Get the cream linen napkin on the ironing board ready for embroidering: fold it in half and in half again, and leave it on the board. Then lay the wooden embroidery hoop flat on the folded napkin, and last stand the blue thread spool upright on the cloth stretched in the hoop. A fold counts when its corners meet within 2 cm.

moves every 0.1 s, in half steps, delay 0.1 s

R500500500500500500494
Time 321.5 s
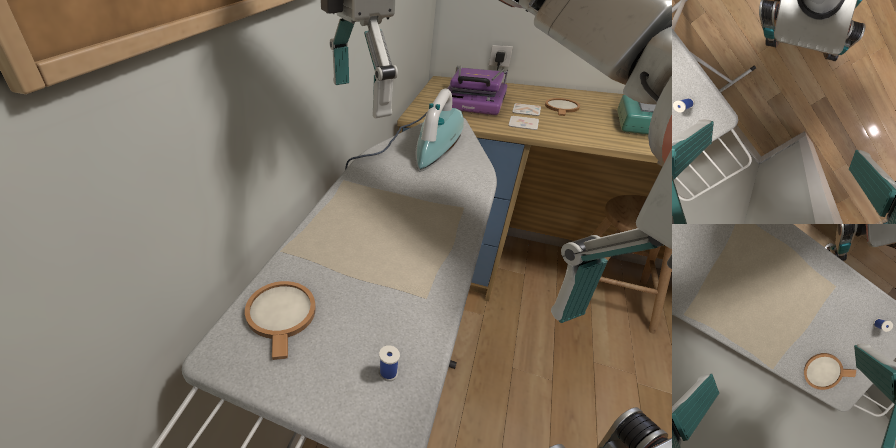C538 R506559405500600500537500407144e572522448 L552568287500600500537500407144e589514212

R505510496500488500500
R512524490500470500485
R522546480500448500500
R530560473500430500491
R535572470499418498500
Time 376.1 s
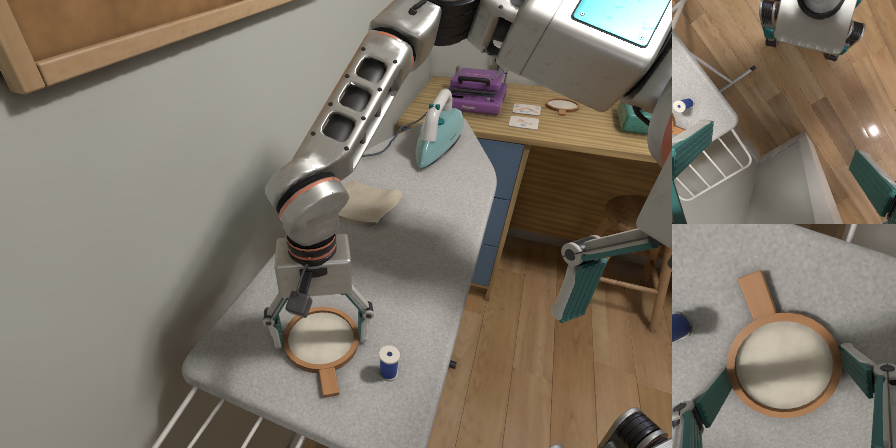C538 R488634352500600500400500493118e535526409 L552568287500600500537500407144e589514212

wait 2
R500478500
R500454503
R502424519500502500500
R507414541500504500500
R513430574502510499500e548474569
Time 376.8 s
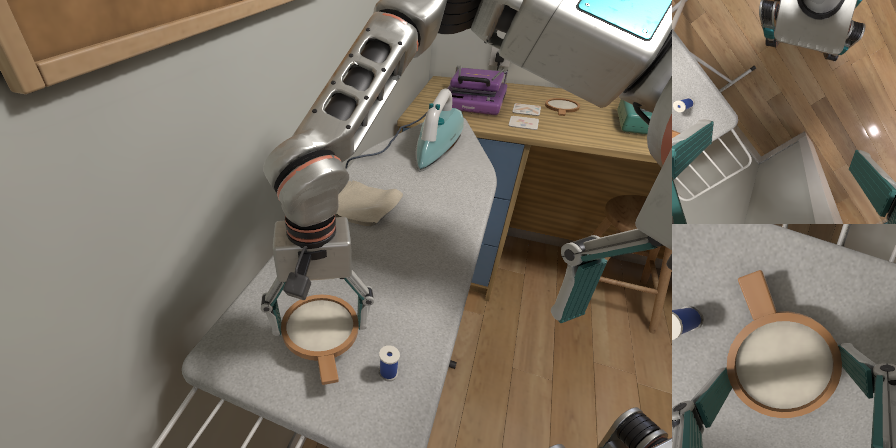C538 R489625354500600500400500493118e537523410 L552568287500600500537500407144e589514212

R517460604502516499500
R520486625502520499500
R521496632502520499500
R524498632502520499500
R524500632502520499500e574536589
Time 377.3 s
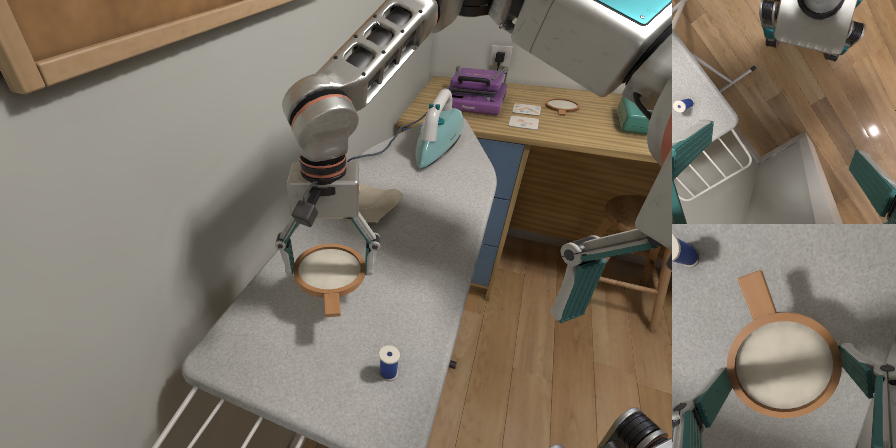C538 R492618378500600499400500505118e549521429 L552568287500600500537500407144e589514212

R524502632502520499500e576548585
R522502633502520499500e577560580
R523500631504520499500e576572572
R522498626504518499500e574610566
R520500615504516499500e567652551
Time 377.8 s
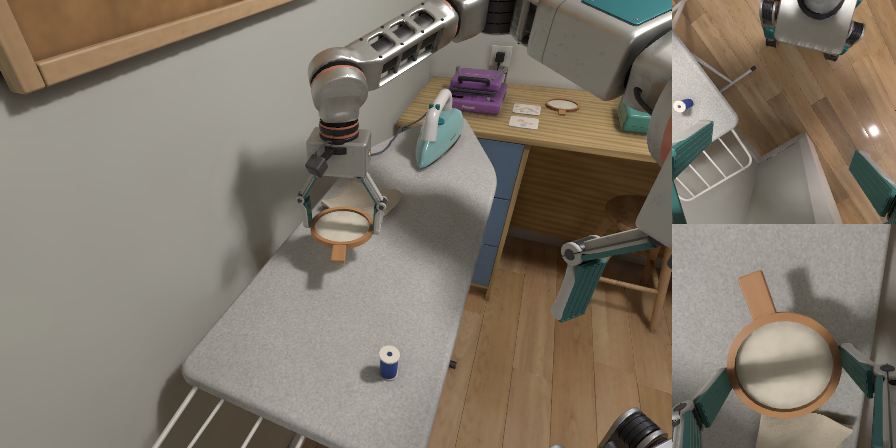C538 R498618406499600499402500520118e567533448 L552568287500600500537500407144e589514212

R517504604503516497500e553662531
R518504599503516497500e545632515
R521502609503518497500
R525500624504520499500
R525502634504522499500
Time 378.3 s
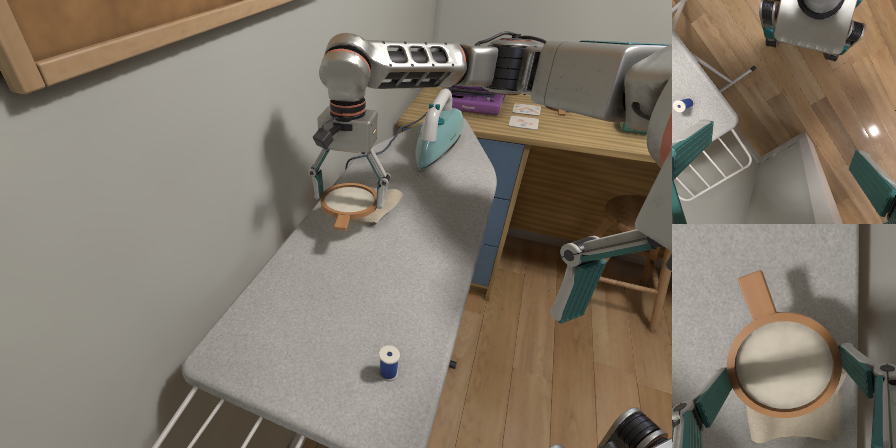C538 R501618429500600499405500531118e580564456 L552568287500600500537500407144e589514212

R523508631503520497500e540514512
R518528606503516497500e530506509
R512546575e523502507
R507556543e518508503
R502552522503502500500e511508501
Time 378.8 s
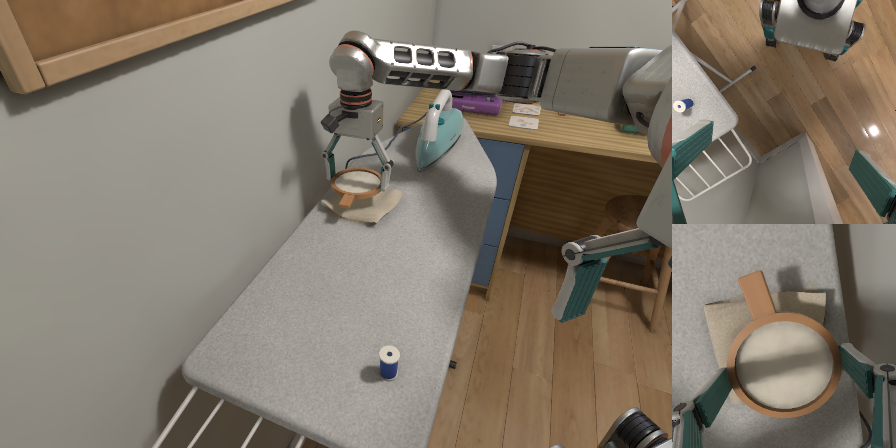C538 R505624452501600499409501543118e588570458 L552568287500600500537500407144e589514212

R501536507
hold
hold
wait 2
R500502497
R500506497498500501500
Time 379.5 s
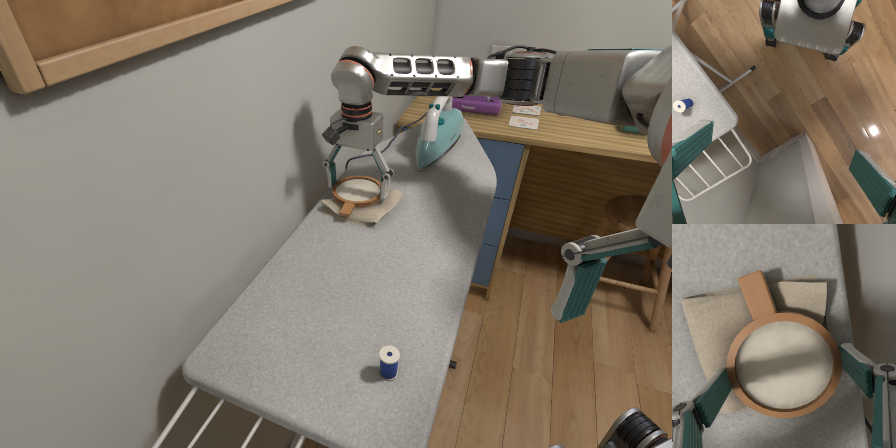C538 R505630454500600500410500543118e589571458 L552568287500600500537500407144e589514212

R501510494
R500512497
R499512498
R500510500
R500510500
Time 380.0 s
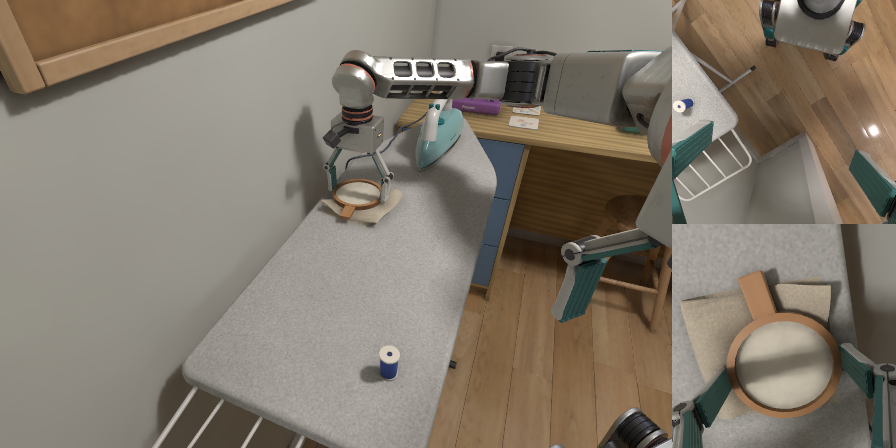C538 R506632453500600500410500543118e590572458 L552568287500600500537500407144e589514212

R500510500
R500512500
R500512500
R500500500
hold
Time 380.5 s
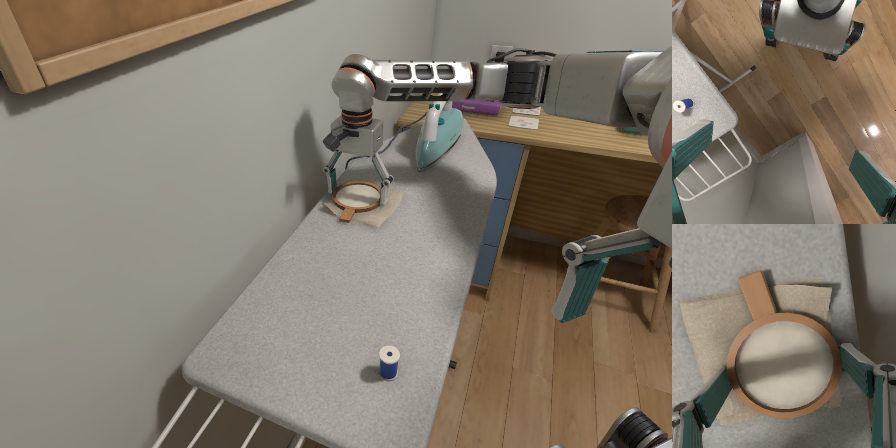C538 R505633453500600500410500543118e589572458 L552568287500600500537500407144e589514212

hold
hold
hold
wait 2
R501500502500500500520
hold
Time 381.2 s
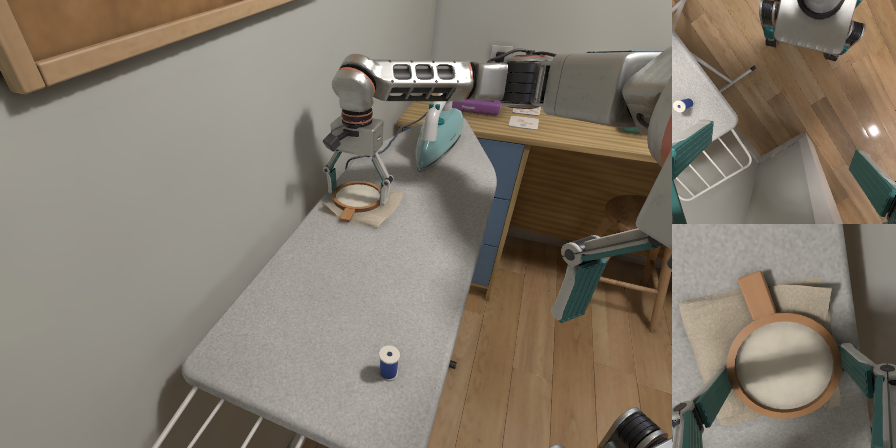C538 R505633453500600500410500543118e590572458 L552568287500600500537500407144e589514212

hold
hold
hold
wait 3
R500478497
R500454490
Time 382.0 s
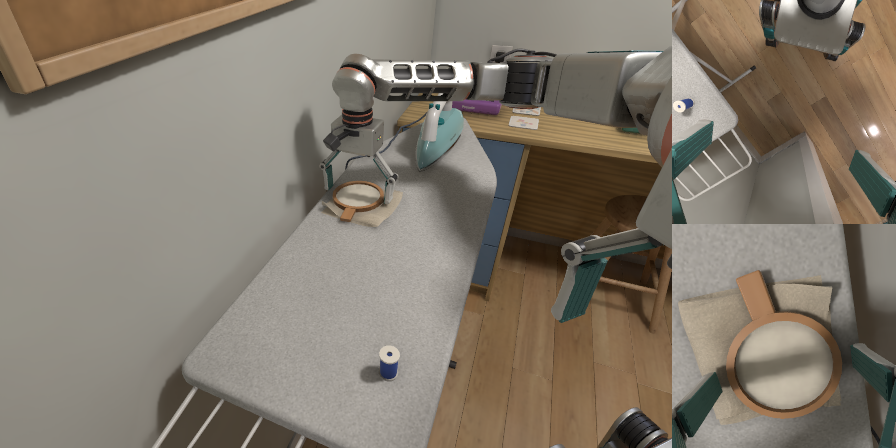C538 R506633453500600500410500543138e590572458 L552568287500600500537500407144e589514212

R502438460
R506438424
R507446394
R509450380
R510456374500500500500
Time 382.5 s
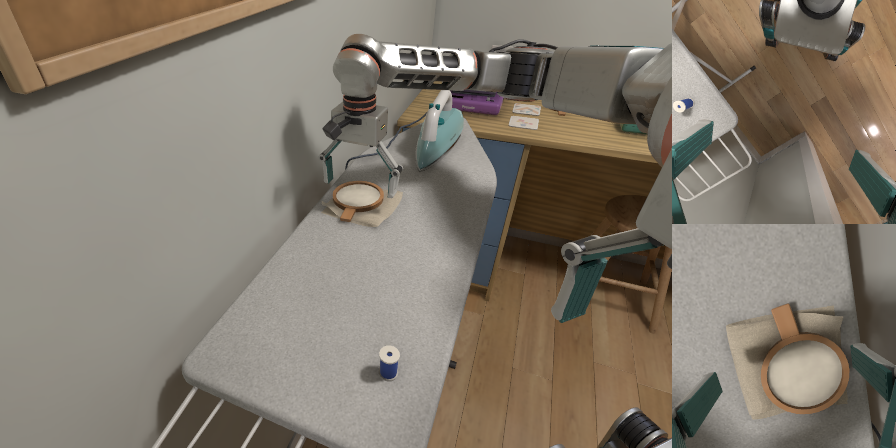C538 R506621440499600500410499543138e589568458 L552568287500600500537500407144e589514212

R510458372498500501492
R510468369
R509476367497500500483
R508486366
R508492366499500498490
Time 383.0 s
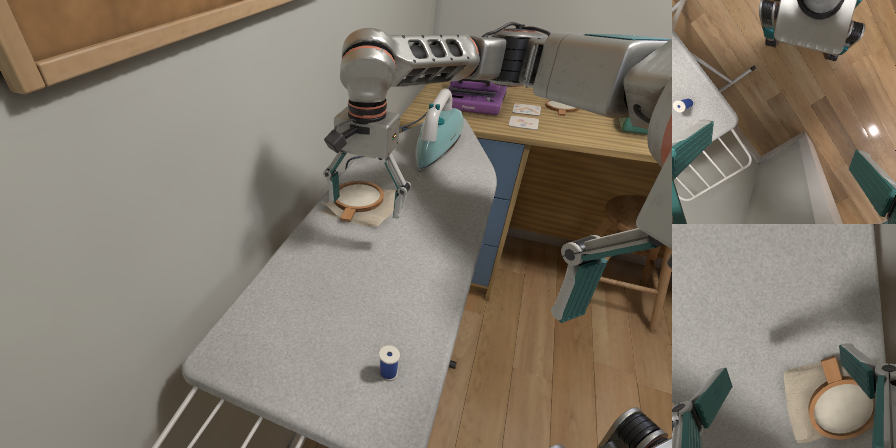C538 R509613411499600501410499543120e580560457 L552568287500600500537500407144e589514212

R510496366
R512498365497500500490
R511500363
R509500362496500501490
R509500362e424436418
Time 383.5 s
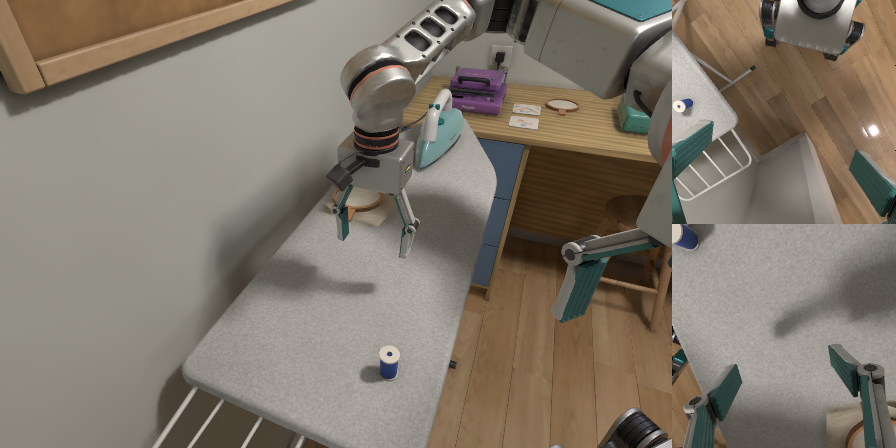C538 R511612382500600502410499543096e565532447 L552568287500600500537500407144e589514212

R509500362496500501490e426452414
R509500362e427462410
R509500362494500499490e431470404
R509502364
R508508376
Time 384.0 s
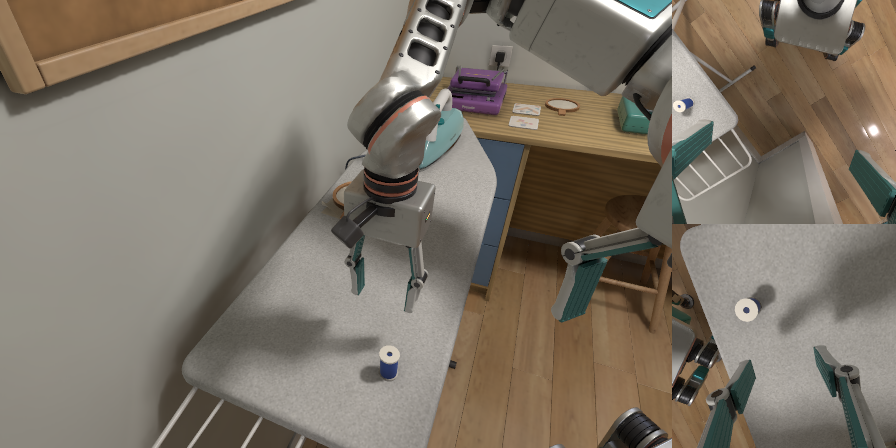C538 R513612353500600502410499543070e548520426 L552568287500600500537500407144e589514212

R504522409
R501532448
R499528480
R498516494
hold
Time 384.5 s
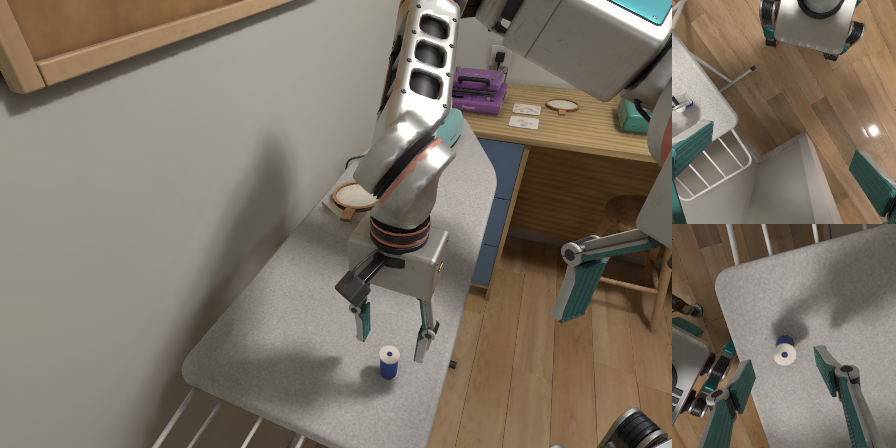C538 R514617338500600501410500543070e539518411 L552568287500600500537500407144e589514212

hold
hold
R498514501500500500497
R498528501500500500494
R497542500
R497548500500500500495e488508482
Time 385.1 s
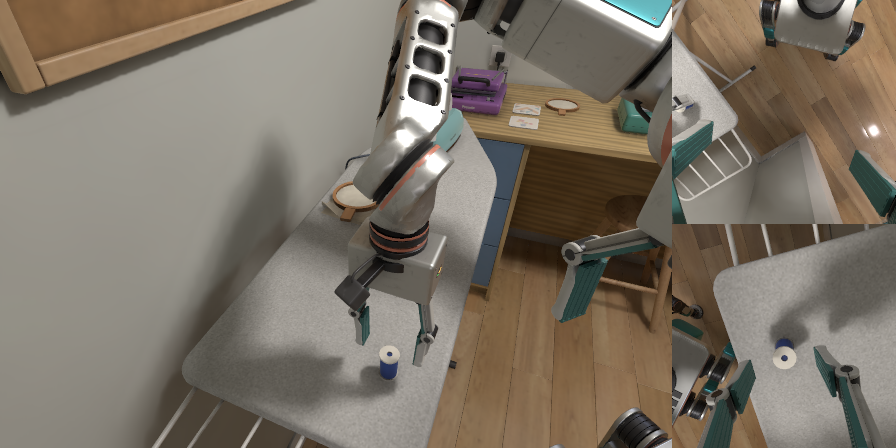C538 R514619338500600500410500543067e538520411 L552568287500600500537500407144e589514212

R497546500e488506479
R497536500
R500522500
hold
hold
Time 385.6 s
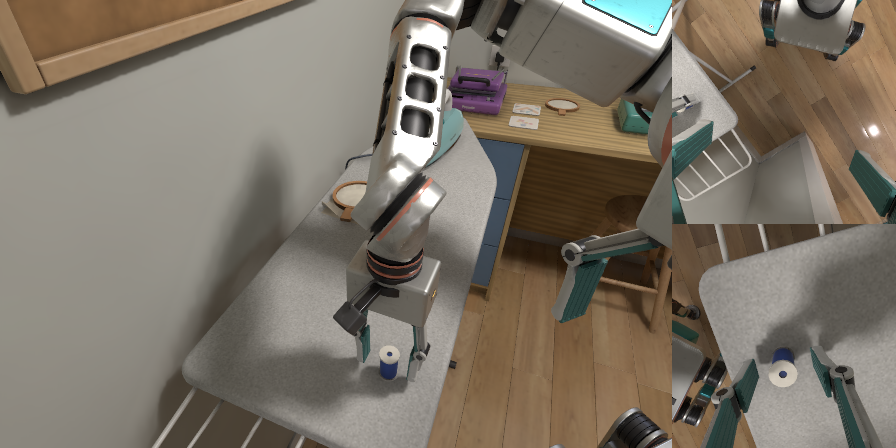C538 R513628338500600500410500543062e536521408 L552568287500600500537500407144e589514212

R500500500500502500476
hold
hold
hold
R500498500500498500480
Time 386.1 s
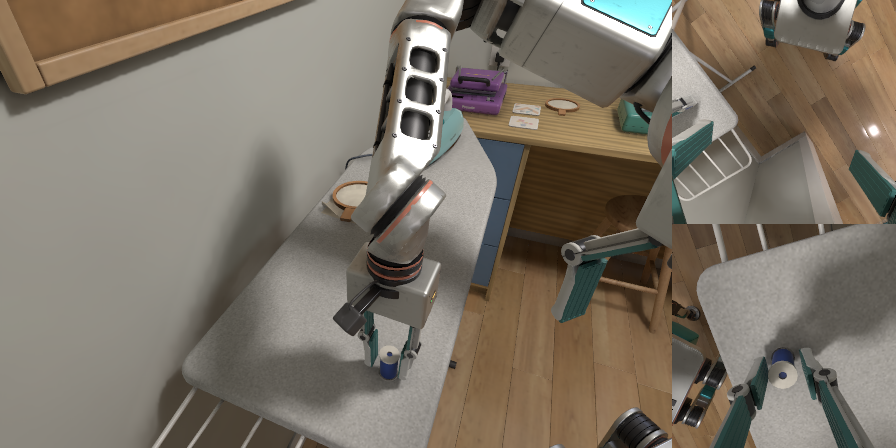C538 R513628338500600500410500544038e536522408 L552568287500600500537500407144e589514212

hold
hold
hold
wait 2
R500478500
R500456503
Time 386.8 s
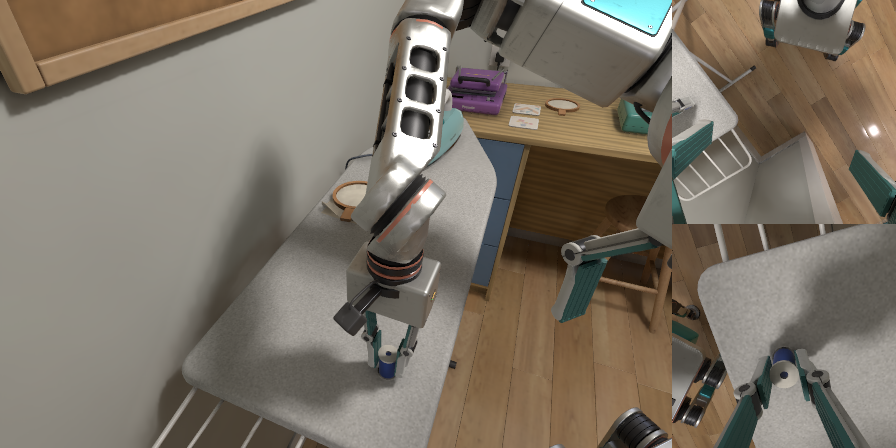C538 R513628338500600500410500543027e536521408 L552568287500600500537500407144e589514212

R498432522
R496426549
R494444585500502500500e552490584
R494470610e558510597
R493492626e563528604
